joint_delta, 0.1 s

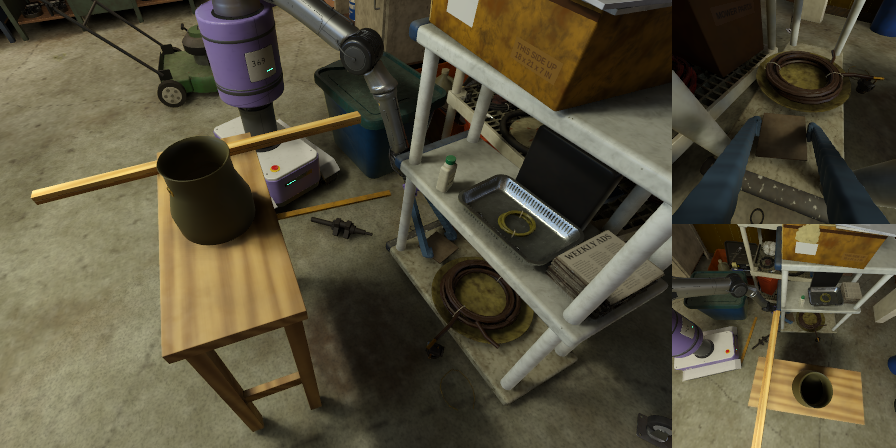R joints -21 110 50 40 -24 -19, 958 248 86, 65 -2 -76, -4 -100 -1, 122. Torso joints 10. Camera 1433 -682 1351, -52 40 -76, 65 76 -4

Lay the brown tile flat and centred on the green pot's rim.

R494469556499481518485
